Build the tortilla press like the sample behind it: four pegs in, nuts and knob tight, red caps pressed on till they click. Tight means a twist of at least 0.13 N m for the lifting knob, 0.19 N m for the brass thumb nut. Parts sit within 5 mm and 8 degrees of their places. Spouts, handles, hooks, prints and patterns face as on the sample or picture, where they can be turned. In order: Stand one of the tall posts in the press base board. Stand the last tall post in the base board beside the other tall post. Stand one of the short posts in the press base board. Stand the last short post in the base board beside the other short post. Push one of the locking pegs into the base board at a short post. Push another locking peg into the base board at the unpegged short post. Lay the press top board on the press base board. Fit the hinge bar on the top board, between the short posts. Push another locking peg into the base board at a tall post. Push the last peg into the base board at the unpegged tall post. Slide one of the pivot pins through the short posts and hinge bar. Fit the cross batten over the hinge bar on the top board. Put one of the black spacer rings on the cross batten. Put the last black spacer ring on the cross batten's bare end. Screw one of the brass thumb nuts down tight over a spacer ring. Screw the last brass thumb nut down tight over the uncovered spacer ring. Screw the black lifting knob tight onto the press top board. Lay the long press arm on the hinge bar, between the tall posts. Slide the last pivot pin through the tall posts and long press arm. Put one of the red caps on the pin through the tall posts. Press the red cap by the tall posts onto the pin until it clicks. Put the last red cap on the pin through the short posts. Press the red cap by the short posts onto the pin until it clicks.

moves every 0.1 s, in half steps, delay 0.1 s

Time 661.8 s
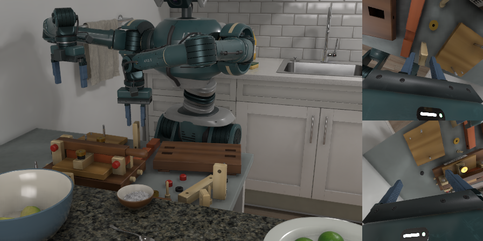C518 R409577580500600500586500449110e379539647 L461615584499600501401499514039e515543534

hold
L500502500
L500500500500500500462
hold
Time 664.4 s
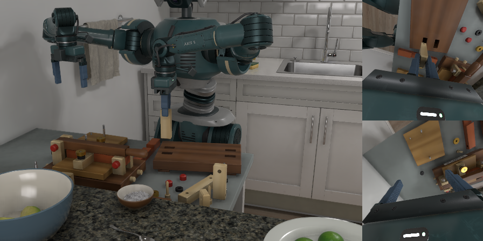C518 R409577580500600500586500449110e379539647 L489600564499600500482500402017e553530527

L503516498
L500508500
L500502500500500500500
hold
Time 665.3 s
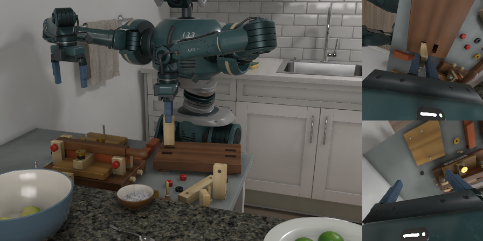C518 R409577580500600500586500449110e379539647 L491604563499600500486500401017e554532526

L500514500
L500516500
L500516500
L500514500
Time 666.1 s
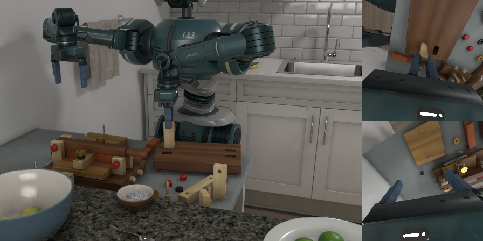C518 R409577580500600500586500449110e379539647 L491608563499600500486500401017e553535526

hold
L501518502
L501528502
L501534502502500499500
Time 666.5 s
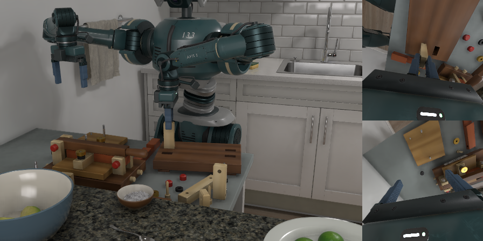C518 R409577580500600500586500449110e379539647 L491610563499600500487500401017e553535525

L501532502
L504524502
L504522502
hold
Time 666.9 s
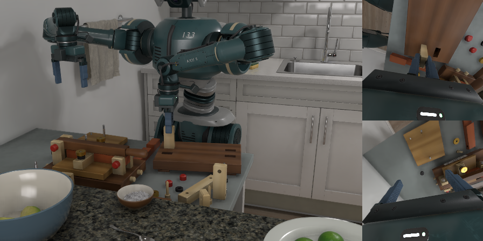C518 R409577580500600500586500449110e379539647 L491613563499600500486500401017e552537525

hold
L501510502
L500502500500500500513e497494502
Re501492502 L500500500
hold
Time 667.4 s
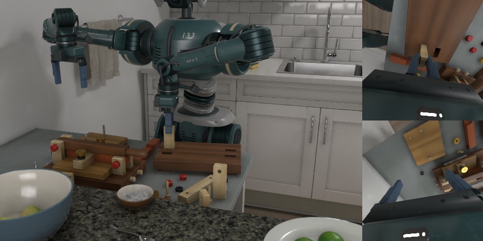C518 R409577580500600500586500449110e379539647 L491613563499600500486499401025e552537525

hold
hold
hold
hold
L500474500
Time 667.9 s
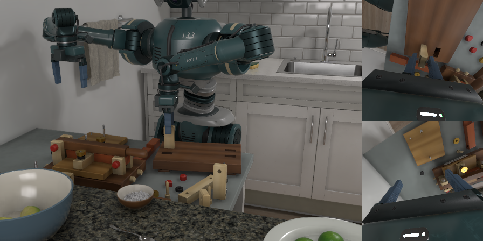C518 R409577580500600500586500449110e379538648 L491613563499600500486500401030e552536525

L502446496500498500526
L516432472500488500500
L531434442500476500500
L544450417500458500500
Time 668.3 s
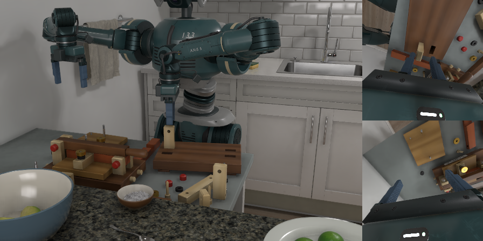C518 R409577580500600500586500449110e379538648 L493602560499600500492499400044e557532526

L551470406502442499500
L553486402502432499500e583506521
L553492399499430498500
L553494399499430498500
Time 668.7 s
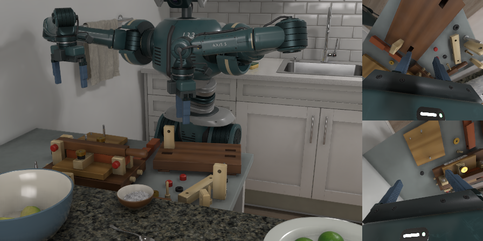C518 R409577580500600500586500449110e379538648 L505596537499600500540500408056e580533531

L553496399499430498500
L553496399499430498500
L552498401499430498500
L553504399499432498500e520506509
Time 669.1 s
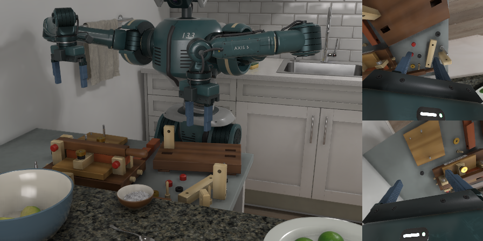C518 R409577580500600500586500449110e379538648 L516595516500600500580500440056e589536534

L553512402499436498500e516504508
L546524416498454501500
L535534434498474501500
L522534460499490498500
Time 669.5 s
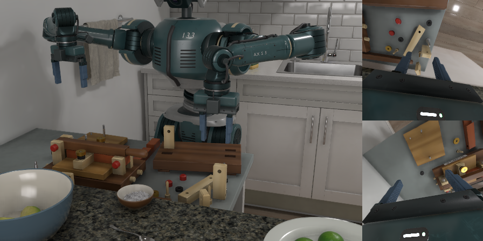C518 R409577580500600500586500449110e379538648 L525599498499600500596501472056e591538535

L508526481
L501516494
L500508500
L500504500
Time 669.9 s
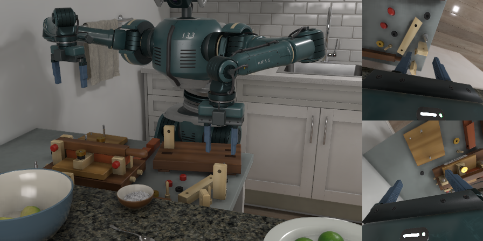C518 R409577580500600500586500449110e379538648 L527603495500600500596500472056e590540534

hold
hold
hold
L499512498
L499524498
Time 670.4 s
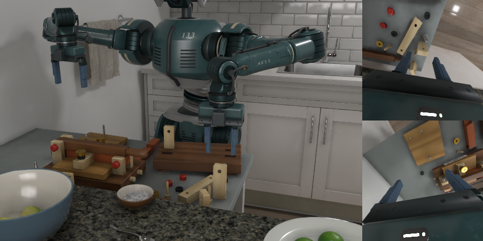C518 R409577580500600500586500449110e379538648 L527603495500600500596500472056e590540534

L499536498501500502500
L499540498
L500538500
L500532500498500501500
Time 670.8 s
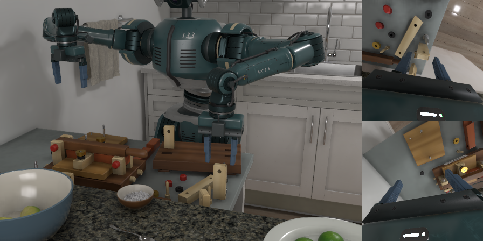C518 R409577580500600500586500449110e379538648 L526611495499600500596501472056e589542534

L500526500
L500520500
L500512500e496496498
L500506500
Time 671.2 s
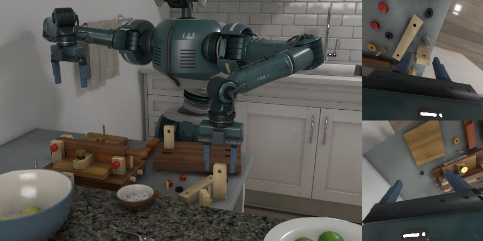C518 R409577580500600500586500449110e379538648 L526616495499600500596501472056e589544533

hold
hold
L500500500500500500460
L500500500500500500460
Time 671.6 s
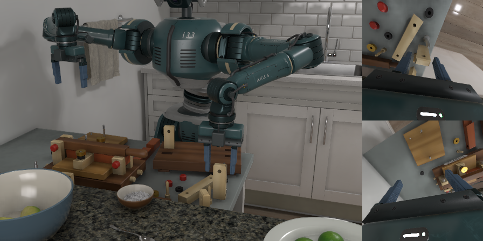C518 R409577580500600500586500449110e379538648 L526616495499600499596501472055e589543533

L500500500500500500460
L500500500500500500460
L500500500500500500466
hold
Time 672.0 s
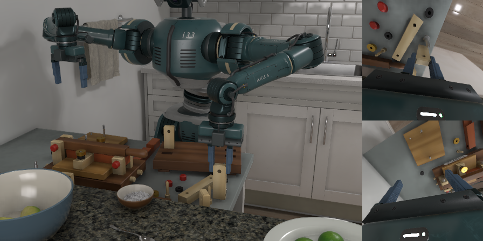C518 R409577580500600500586500449110e379538648 L526616495499600499596501472033e589543533

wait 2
L500476500
L500448500
L497420500
L499404498
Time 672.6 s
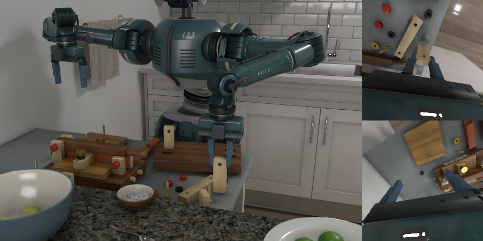C518 R409577580500600500586500449110e379538648 L526609495499600499596501472033e590542534

L500390500502498499500e501466507
L495390507e494462505
L473418537500496500500e492468503
L452452568500494500500e487474500
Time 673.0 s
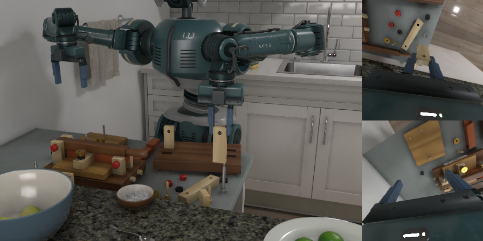C518 R409577580500600500586500449110e379538648 L524586498499600500597501474033e590534535

L441480590500492500500
L436494596500492500500
L434500598502492499500
L434502598502492499500e457474488
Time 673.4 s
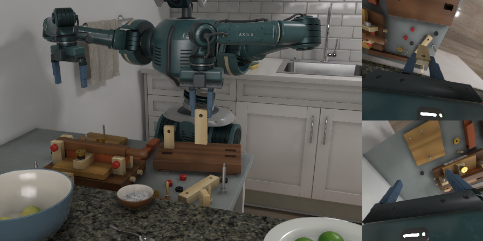C518 R409577580500600500586500449110e379538648 L513583515499600499598500479033e587531535

L434502598501492502500e450472488
L434500598501494502500e443470489
L434502598501494502500
L436510594500494500500
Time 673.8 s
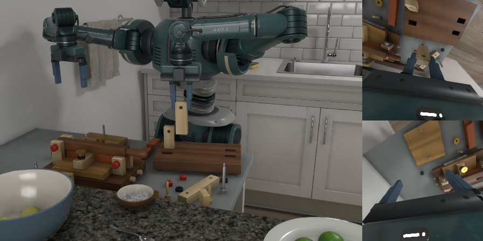C518 R409577580500600500586500449110e379538648 L499584536500600499599500484033e576525532

L447536578
L459562558501498502500
L479576532e460520488
L493574511e477522490
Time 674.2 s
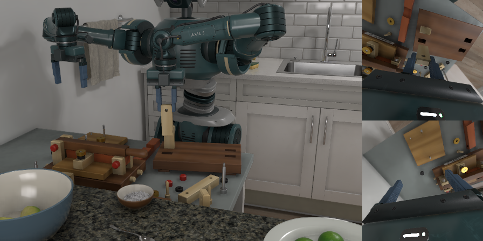C518 R409577580500600500586500449110e379538648 L489593551500600500599500486033e561523529

L500554500
L503534500
L502516499
L500508500
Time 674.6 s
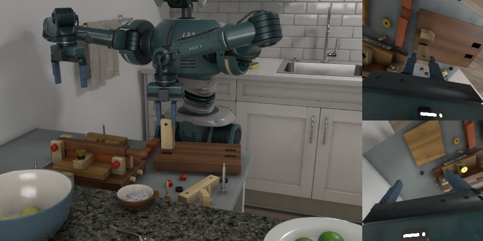C518 R409577580500600500586500449110e379538648 L489603551499600500599501487033e558527528

hold
L500500500
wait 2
L500502500
L500506500
L500510500
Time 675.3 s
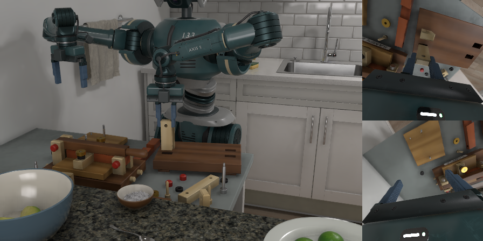C518 R409577580500600500586500449110e379538648 L489604551499600500599501487033e557528528

L500512500
L500514500
L500516500
L500516500
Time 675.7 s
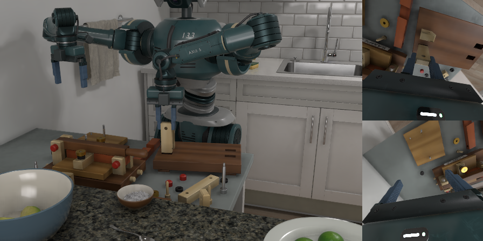C518 R409577580500600500586500449110e379538648 L489606551499600500599501487033e557529527

L500514500
L500512500
hold
L502508499
